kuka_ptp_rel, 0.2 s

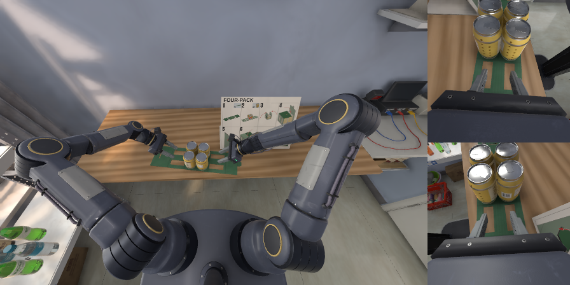R joints 6 44 6 112 48 27 51, 446 -38 65, 10 70 -71, 99 -14 0, 48. L joints 47 53 39 87 -10 61 72, 479 221 59, -8 -70 -71, -99 12 0, 48. Torso joints 572. Base. Head 0 53. Camera 48 0 718, 60 0 -80, 0 -100 0

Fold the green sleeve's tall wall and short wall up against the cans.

R: PTP_REL {A1 0.42, A2 0.92, A3 -0.12, A4 -0.71, A5 -0.37, A6 0.55, A7 -0.63}
